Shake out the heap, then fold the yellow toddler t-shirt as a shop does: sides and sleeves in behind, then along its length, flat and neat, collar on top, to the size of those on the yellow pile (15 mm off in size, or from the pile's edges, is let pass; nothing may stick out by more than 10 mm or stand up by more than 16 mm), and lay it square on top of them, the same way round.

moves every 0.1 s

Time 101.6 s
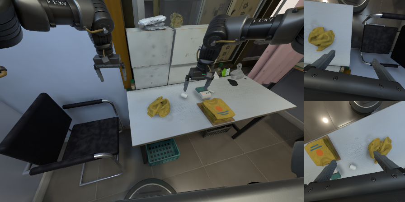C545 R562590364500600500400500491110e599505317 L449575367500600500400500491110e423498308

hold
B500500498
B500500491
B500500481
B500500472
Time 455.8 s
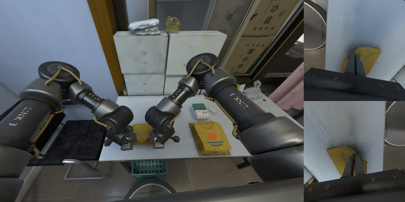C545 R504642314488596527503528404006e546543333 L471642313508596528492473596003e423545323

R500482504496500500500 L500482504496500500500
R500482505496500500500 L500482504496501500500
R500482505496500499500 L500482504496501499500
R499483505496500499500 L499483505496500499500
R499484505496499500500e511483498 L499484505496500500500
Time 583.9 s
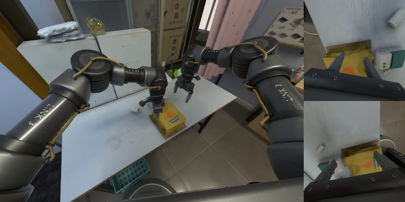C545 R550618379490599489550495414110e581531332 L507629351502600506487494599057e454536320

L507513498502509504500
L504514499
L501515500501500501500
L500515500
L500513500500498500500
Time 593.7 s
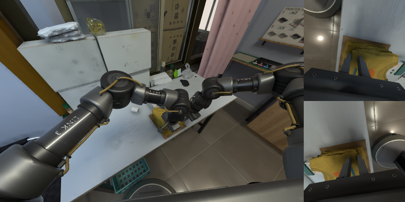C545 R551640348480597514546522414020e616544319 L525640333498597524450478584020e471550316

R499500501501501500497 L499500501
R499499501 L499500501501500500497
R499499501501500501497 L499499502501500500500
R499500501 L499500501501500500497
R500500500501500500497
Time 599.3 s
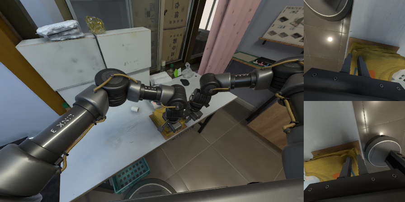C545 R554637343488599501548507413019e613540321 L527638328505599512450492586018e467549318

R501500497499499500506 L502500497499500500506
R502500497 L502500497
R502500497499500499506 L502500497499500499506
R502500497 L501500497499500499500
R501499497499500499500 L501499497499500499500
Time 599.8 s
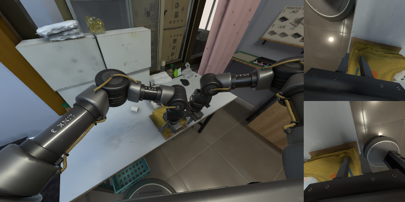C545 R555637342488599500549506413031e613540321 L528638327506599510450494586030e467549318

R501496497 L501496497
R502492497499500500500 L502492497499501499500
R502489497499500500500 L501489497
R501487500498500500510 L499487499499500499510
R499485505497500500500 L495485502499500498500
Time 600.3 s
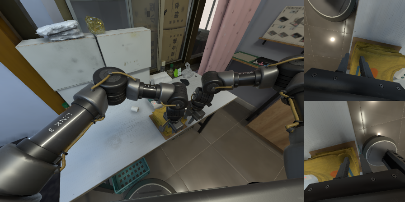C545 R556633340489599498549504413031e614538320 L529634326508599509450496587030e466547318

R499483511497500501520 L491483506499500497520e483486505
R499481516497499501500 L488482509500500496500e479478505
R499481519497499501513 L485481510500500496509e476478505
R499482520498500501500 L483482509500500496500e473482505
R499484522498500501512 L482483510500500497513
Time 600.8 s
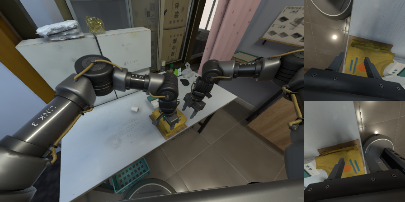C545 R556624348487599493549500413060e611532321 L523625330514599509450499587059e455538320

R500486524 L479486512
R500487527500500500513e485490506 L478487514500500499512
R500489529e482490507 L475489515
R499489530500500500512 L474489515500500500513
R499490529 L474490514
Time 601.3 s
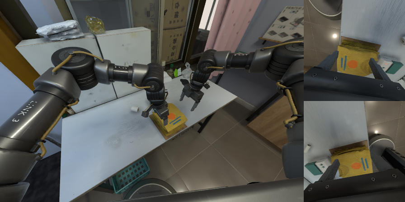C545 R556618362486599492549500413098e604528324 L511618337516598509450500587098e443534322

R500491526501500500512 L478491513500500500512
R501493521 L482493511
R500495514 L488495507
R500497507
L498500501
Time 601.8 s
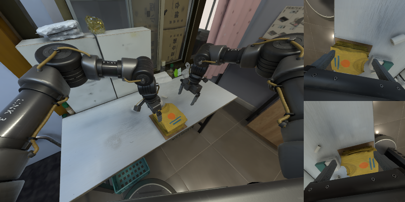C545 R556615371486599492550500413110e597527326 L504615341516598509450500587110e435532322

hold
L500500500
hold
R503498498 L499498496
R506496497 L498496492
R510494496 L497493488
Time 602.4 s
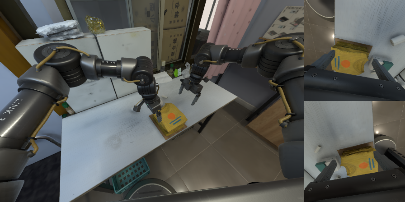C545 R557614370486599493549500413110e599527325 L503615340516598509450500587110e435531322

R512492494 L496492485
R515490493 L495490483
R516489493 L495489481e496483496
R517488492 L494488479e497476494
R518488491 L494488477e496478494
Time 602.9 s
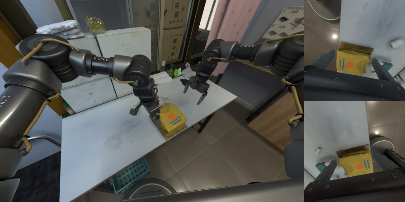C545 R564610367486599493550500413110e605524321 L501610331515598509450500587110e432525320

R519487491 L494488477e494487496
R519488492 L493488478
R518488493 L493488479
R517489492 L494488479
R516489493 L496489481
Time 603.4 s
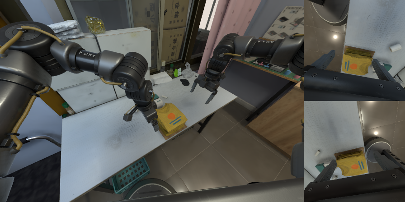C545 R573604363486599493549500413110e613520316 L498604320516598509450500587110e428519318

R514490494 L496491483
R512492495 L496493486
R508494496 L497494489
R505497498 L498496494
R502499499 L499499497
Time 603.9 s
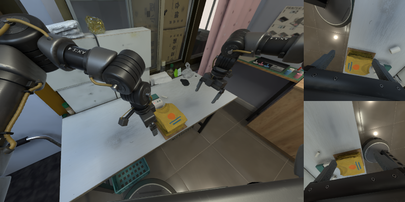C545 R579600361486599493549500413110e617519313 L496600314516598509450500587110e427516317

hold
hold
hold
hold
hold
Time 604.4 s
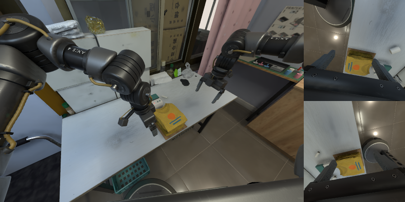C545 R579600361486599493549500413110e617519313 L496600314516598509450500587110e427516317

hold
hold
hold
hold
hold
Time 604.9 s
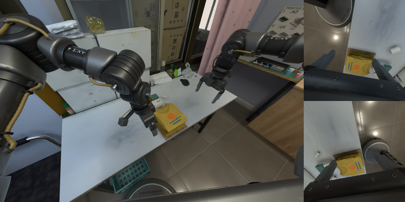C545 R579600361486599493549500413110e617519313 L496600314516598509450500587110e427516317

done
